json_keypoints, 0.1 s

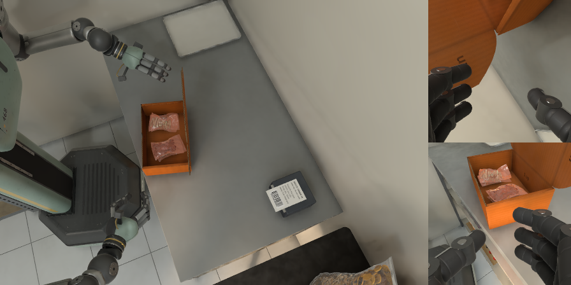R 398 -242 911, 29 85 -43, 95 -30 4, 30, tips 0 -24 144, 23 23 146, 0 23 146, -23 23 146. L 503 210 911, 81 -35 -48, -24 54 -81, 59, tips 0 39 144, 23 -37 146, 0 -38 147, -23 -38 146. Base. Camera 617 -489 1929, 4 37 -93, 99 -11 0
{"right": {"points": [363.8, -345.0, 963.3, 374.5, -234.9, 910.5, 421.9, -249.9, 912.3], "thumb": [0.0, -24.1, 144.2], "index": [23.0, 22.6, 146.4], "middle": [0.0, 23.4, 146.2], "ring": [-23.0, 23.1, 146.3]}, "left": {"points": [406.7, 251.4, 968.8, 493.8, 230.9, 879.5, 513.2, 188.2, 943.5], "thumb": [0.0, 39.3, 144.5], "index": [23.0, -37.4, 146.2], "middle": [0.0, -37.7, 146.6], "ring": [-23.0, -37.5, 146.3]}, "base": [0.0, 0.0, 0.000]}

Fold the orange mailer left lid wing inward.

{"right": {"points": [363.5, -345.1, 963.2, 374.2, -234.9, 910.6, 421.8, -249.9, 912.4], "thumb": [0.0, -24.5, 144.4], "index": [23.0, 22.5, 146.4], "middle": [0.0, 23.2, 146.2], "ring": [-23.0, 23.2, 146.3]}, "left": {"points": [416.7, 267.1, 972.6, 498.5, 235.7, 881.4, 523.0, 202.5, 949.9], "thumb": [0.0, 39.5, 144.4], "index": [23.0, -37.8, 146.2], "middle": [0.0, -37.9, 146.5], "ring": [-23.0, -37.7, 146.3]}}
